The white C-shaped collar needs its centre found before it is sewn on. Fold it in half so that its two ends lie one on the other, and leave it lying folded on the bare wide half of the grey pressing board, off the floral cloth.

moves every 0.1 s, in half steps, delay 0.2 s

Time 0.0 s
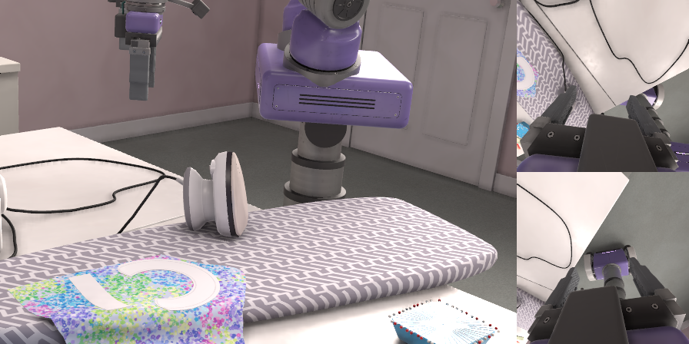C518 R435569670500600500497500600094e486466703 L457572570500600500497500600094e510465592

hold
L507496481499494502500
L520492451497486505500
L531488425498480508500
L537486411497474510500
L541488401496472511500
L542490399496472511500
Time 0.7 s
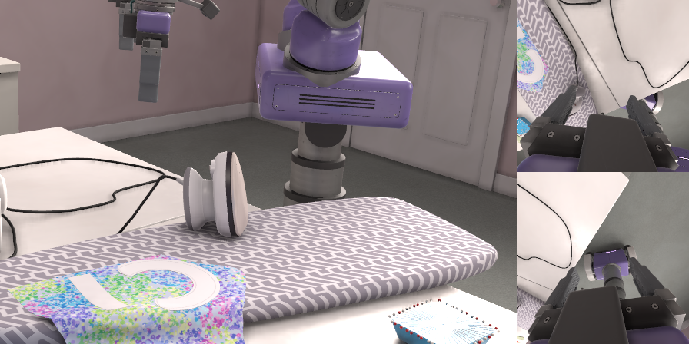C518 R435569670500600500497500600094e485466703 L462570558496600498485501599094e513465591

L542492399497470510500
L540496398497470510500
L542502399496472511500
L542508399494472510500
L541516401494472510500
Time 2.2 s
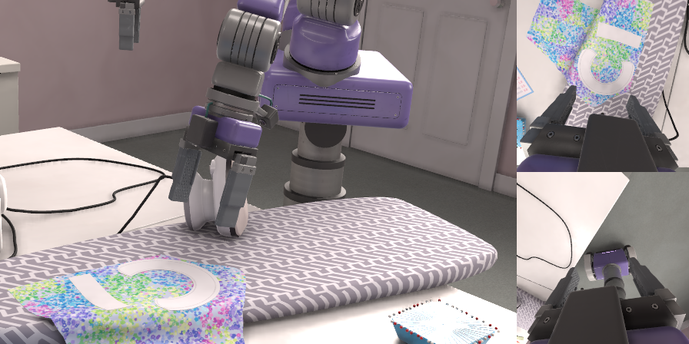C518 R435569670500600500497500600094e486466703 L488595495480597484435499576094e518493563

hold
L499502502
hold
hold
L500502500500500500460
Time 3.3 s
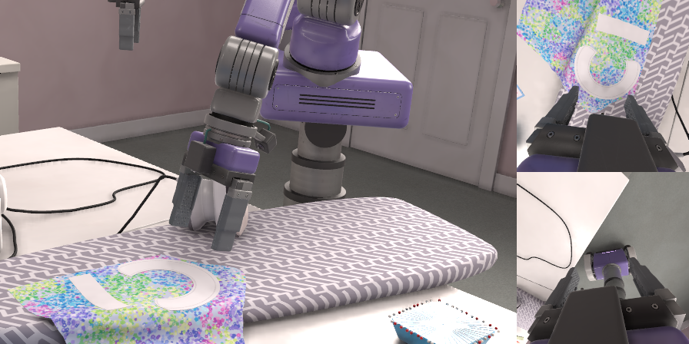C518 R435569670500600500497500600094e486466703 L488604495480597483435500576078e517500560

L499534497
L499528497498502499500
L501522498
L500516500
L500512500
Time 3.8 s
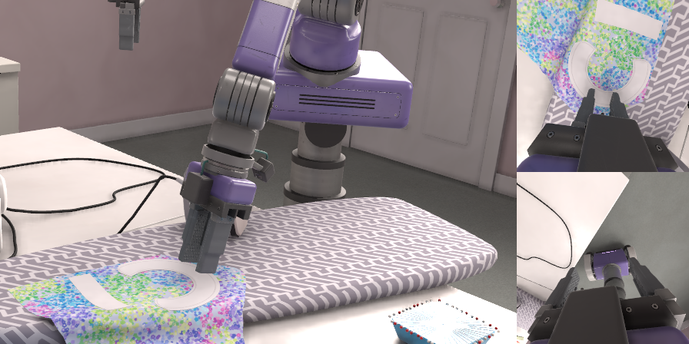C518 R435569670500600500497500600094e485466703 L488614494480597484436500577030e516508558

L500508500
hold
hold
L500504500500500500497
L500504500500500500508
hold
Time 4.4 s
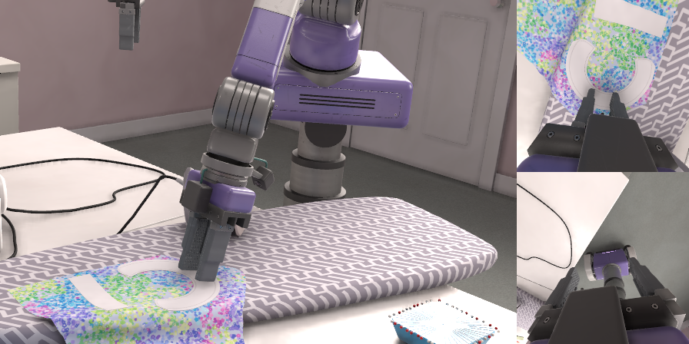C518 R435569670500600500497500600094e486466703 L488616494480597483436500577030e516510557

L500504500500500500497
hold
hold
hold
L500504500500500500497
hold
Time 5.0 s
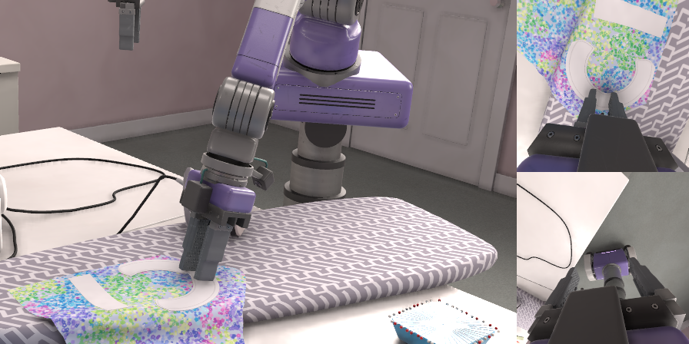C518 R435569670500600500497500600094e485466703 L488616494480597483436500577025e517510557

L500504500500500500497
hold
L502504501500500500497
hold
L500506500501500498497
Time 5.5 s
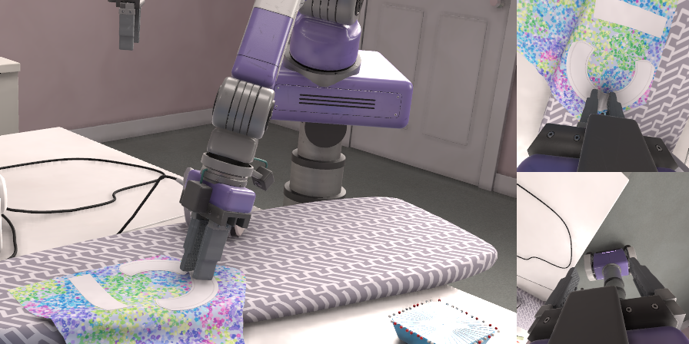C518 R435569670500600500497500600094e486466703 L488616494480596483436500577020e517510557

hold
L500504500500500500497
hold
L502504501500500500497
hold
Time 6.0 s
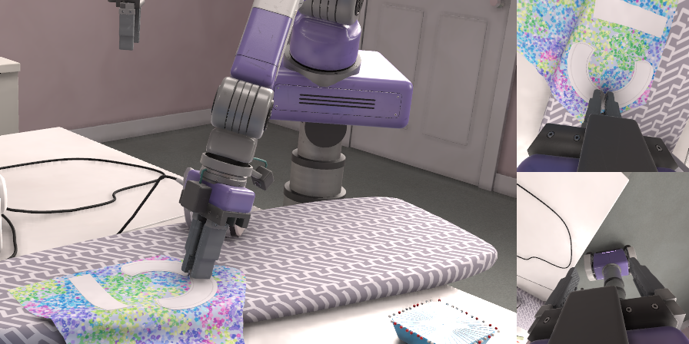C518 R435569670500600500497500600094e486466703 L488616494480597483437500577012e516510557

L502504501500500500497
hold
hold
hold
hold
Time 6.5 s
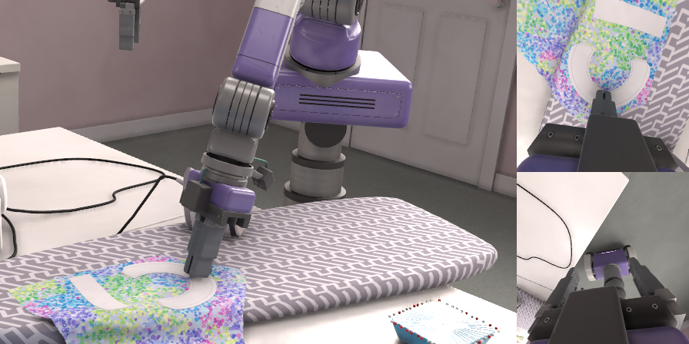C518 R435569670500600500497500600094e486466703 L488616494480596483437500577002e517510557

L500502500
L502488501
L502470501
L502450501
L505436503
L509428508
L514428511
L520436514
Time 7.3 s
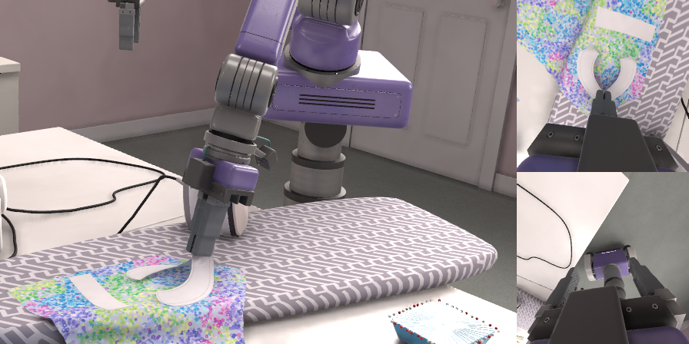C518 R435569670500600500497500600094e486466703 L488606495480596483437500577002e518502560

L523450516
L515472509
L505492503
hold
hold
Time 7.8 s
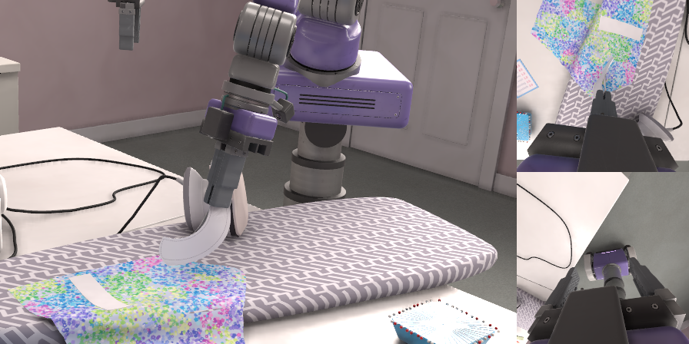C518 R435569670500600500497500600094e485466703 L493591498480596483437500577002e521489565

hold
L513500529508492507500
L526500558512486514500
L538498577514482520500
L542498586515480521500
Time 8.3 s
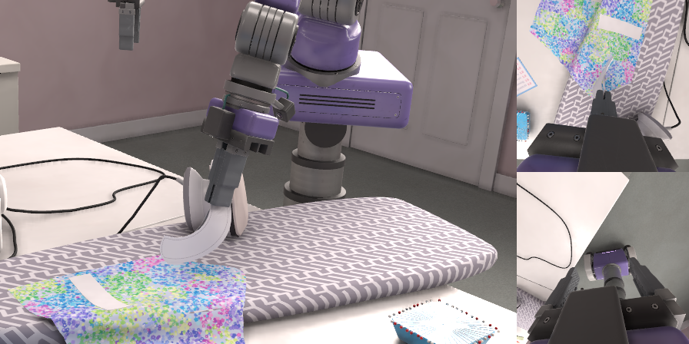C518 R435570670500600500497500600094e486466703 L494592500479596485435497576002e523488565

L541498590517480522500
L540500589519480523500
L541500590519480523500
L541500590516480524500
L542502589516480524500
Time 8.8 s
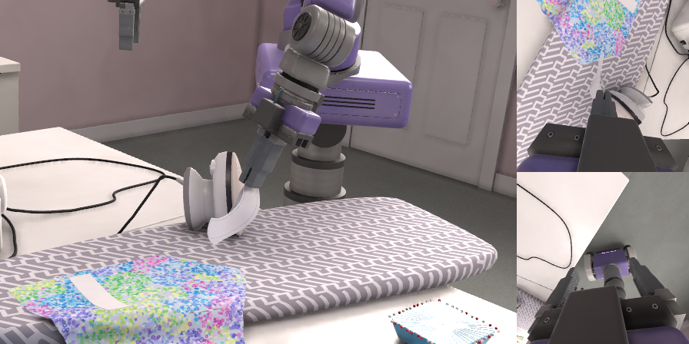C518 R435570670500600500497500600094e485467703 L504591523462592493425474561002e538478571

L546508583517480522500
L551518570516482519500e532508498
L556528555515484518500e525522485
L557538534511488513500e524536475
L557544518508492510500e528544473
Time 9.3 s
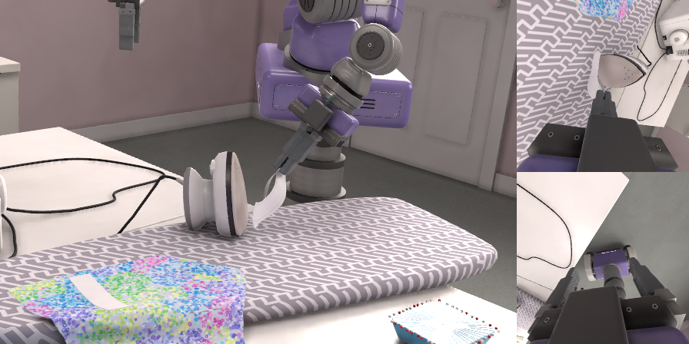C518 R435569670500600500497500600094e485466703 L517593546445583497423451540002e550475575

L556544503e530544474
L555544494e523544474
L554540488e514542476
L552538487e517542480
L552532487
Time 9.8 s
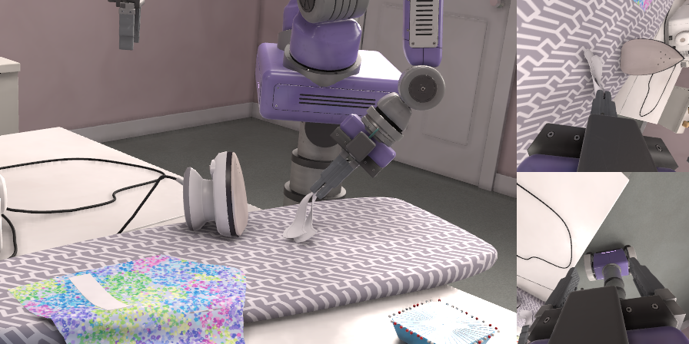C518 R435569670500600500497500600094e485466703 L532604550439579498425442532002e557486568

L555524486
L557516487
L554508488e513522494
L547504488e502518492
L536502491e501514494
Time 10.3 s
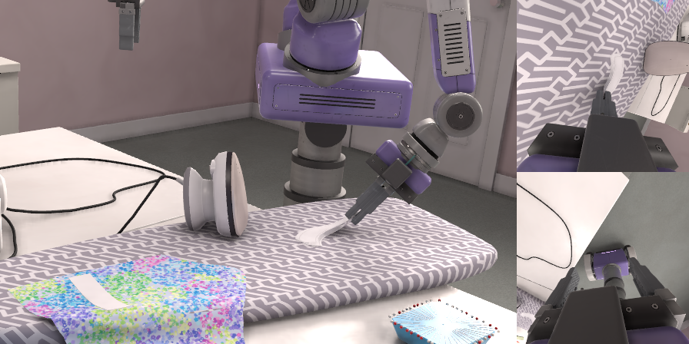C518 R435569670500600500497500600094e485466703 L547612546439579498425442532002e563495565

L522500495
hold
hold
hold
L498500499500500500526
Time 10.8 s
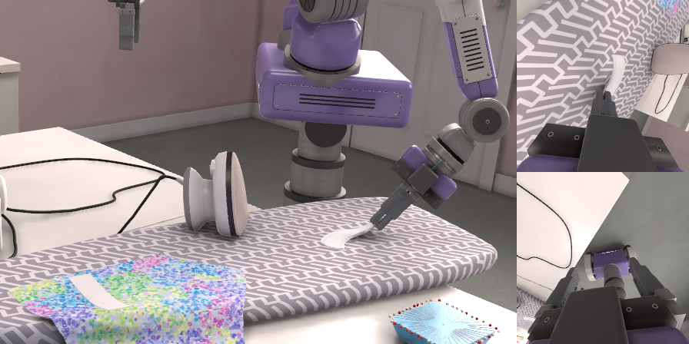C518 R435569670500600500497500600094e485466703 L555612544439579498425443532002e564498564

hold
hold
hold
hold
hold
hold
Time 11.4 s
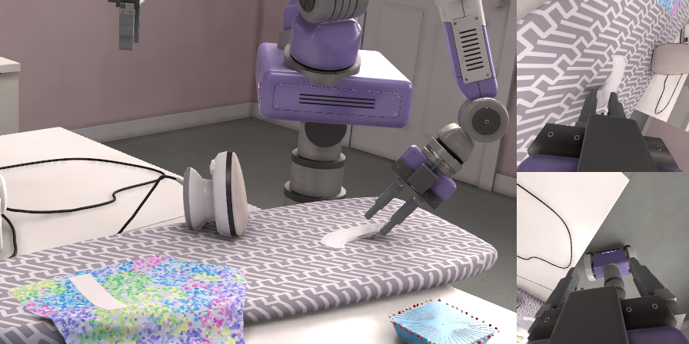C518 R435569670500600500497500600094e485466703 L555612544439579498425443532028e564498564

hold
L509486501500500500540
L518466501500500500540
L519446504500500500540
L513432506500500500540e481452519
L502424508500500500540e467446520
L491424507500500500540
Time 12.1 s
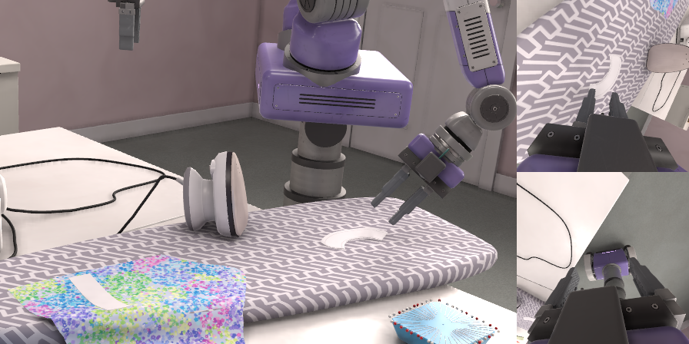C518 R435569670500600500497500600094e485466703 L558605545439579498425443532034e563493566

L487434506500500500532
L489448507
L492470505
hold
hold
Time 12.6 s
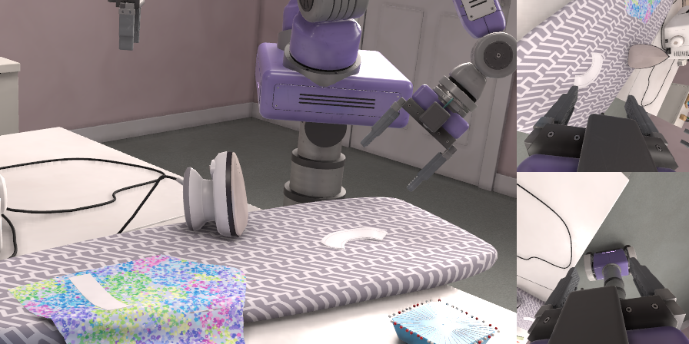C518 R435569670500600500497500600094e485466703 L556587547439580498424443532094e556480572

hold
hold
hold
hold
hold
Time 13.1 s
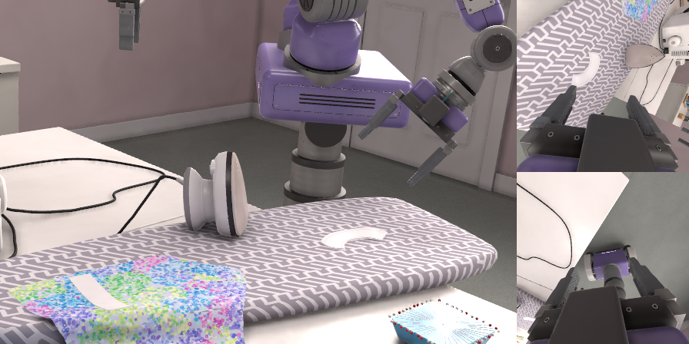C518 R435569670500600500497500600094e485466703 L556586547439579498425443532094e555479573

hold
hold
hold
hold
hold
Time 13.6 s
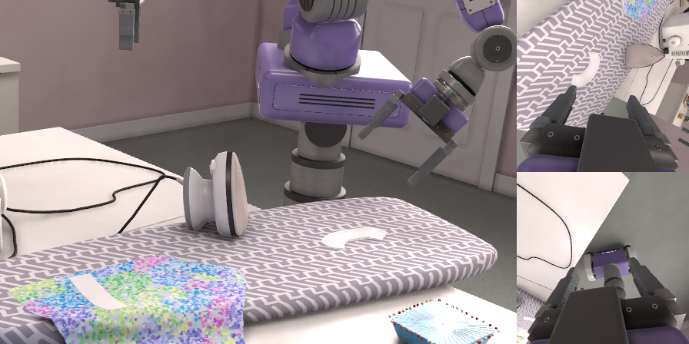C518 R435569670500600500497500600094e485466703 L556586547439579498425443532094e556479573

done
